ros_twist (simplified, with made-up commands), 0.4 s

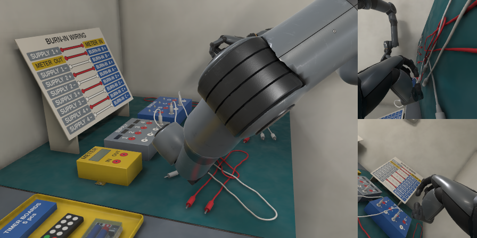R 449 -378 223, 64 20 -74, 71 22 67, 7, tips 17 30 108, 25 63 109, 6 43 74, -13 40 67. L 450 -21 28, 43 -60 -68, 58 76 -30, 8, tips 17 -29 108, 25 -63 108, 6 -44 75, -13 -40 67. Base. Camera 252 762 424, 26 -90 -35, -96 -28 0

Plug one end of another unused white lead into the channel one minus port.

right_twist: {linear: {x: 0.000, y: 0.000, z: 0.000}, angular: {x: 0.00, y: 0.00, z: 0.00}}
right_gripper: {position: 0.007}
right_thumb: {thumb_x: 0.000, thumb_y: 0.000, thumb_z: 0.000}
right_index: {index_x: 0.000, index_y: 0.000, index_z: 0.000}
right_middle: {middle_x: 0.000, middle_y: 0.000, middle_z: 0.000}
right_ring: {ring_x: 0.000, ring_y: 0.000, ring_z: 0.000}
left_twist: {linear: {x: -0.002, y: 0.001, z: -0.046}, angular: {x: 0.00, y: 0.00, z: 0.00}}
left_gripper: {position: 0.008}
left_thumb: {thumb_x: 0.000, thumb_y: 0.000, thumb_z: 0.000}
left_index: {index_x: 0.000, index_y: 0.000, index_z: 0.000}
left_middle: {middle_x: 0.000, middle_y: 0.000, middle_z: 0.000}
left_ring: {ring_x: 0.000, ring_y: 0.000, ring_z: 0.000}
cmd_vel: {linear: {x: 0.000, y: 0.000}, angular: {z: 0.000}}
